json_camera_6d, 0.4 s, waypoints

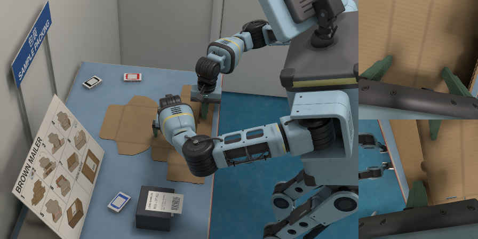R 96 -16 2034, -3 81 59, -99 -9 7, 0. L -27 60 1995, 1 50 86, 99 11 -7, 110. Base. Camera 1435, 3 -72 -69
{"right": {"position": [0.096, -0.016, 2.034], "rotation": [-0.109, 0.585, -0.804, -0.994, -0.090, 0.069], "gripper": 0.000}, "left": {"position": [-0.027, 0.060, 1.995], "rotation": [0.133, -0.857, 0.497, 0.991, 0.112, -0.072], "gripper": 0.110}, "base": [0.000, 0.000, 0.000]}

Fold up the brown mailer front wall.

{"right": {"position": [0.088, -0.012, 2.041], "rotation": [-0.110, 0.587, -0.802, -0.993, -0.097, 0.066], "gripper": 0.000}, "left": {"position": [-0.026, 0.071, 2.005], "rotation": [0.137, -0.854, 0.501, 0.991, 0.119, -0.067], "gripper": 0.110}, "base": [0.000, 0.000, 0.000]}
